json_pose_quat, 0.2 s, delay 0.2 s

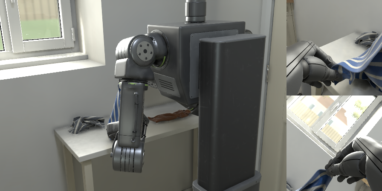R 472 50 1092, 73 16 -67, 65 14 74, 0, tips 13 38 105, 19 43 106, 3 42 106, -11 38 102, -23 39 91. L 437 117 881, 66 -35 -66, -48 -88 -2, 0, tips 12 -36 105, 19 -43 106, 2 -38 105, -10 -38 102, -24 -40 92. Base. Camera -701 672 1420, 81 -51 -29, -54 -84 -3
{"right": {"position": [0.472, 0.050, 1.092], "rotation": [0.256, 0.572, 0.712, 0.317], "gripper": 0.000, "thumb": [0.013, 0.038, 0.105], "index": [0.019, 0.043, 0.106], "middle": [0.003, 0.042, 0.106], "ring": [-0.011, 0.038, 0.102], "little": [-0.023, 0.039, 0.091]}, "left": {"position": [0.437, 0.117, 0.881], "rotation": [0.095, 0.882, -0.230, 0.402], "gripper": 0.000, "thumb": [0.012, -0.036, 0.105], "index": [0.019, -0.043, 0.106], "middle": [0.002, -0.038, 0.105], "ring": [-0.010, -0.038, 0.102], "little": [-0.024, -0.040, 0.092]}, "base": [0.000, 0.000, 0.000]}

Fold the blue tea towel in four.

{"right": {"position": [0.478, 0.020, 1.101], "rotation": [0.257, 0.564, 0.708, 0.338], "thumb": [0.015, 0.064, 0.094], "index": [0.016, 0.030, 0.100], "middle": [0.004, 0.036, 0.102]}, "left": {"position": [0.448, 0.124, 0.914], "rotation": [0.025, 0.834, -0.349, 0.427], "thumb": [0.016, -0.062, 0.095], "index": [0.016, -0.029, 0.100], "middle": [0.004, -0.032, 0.102]}}
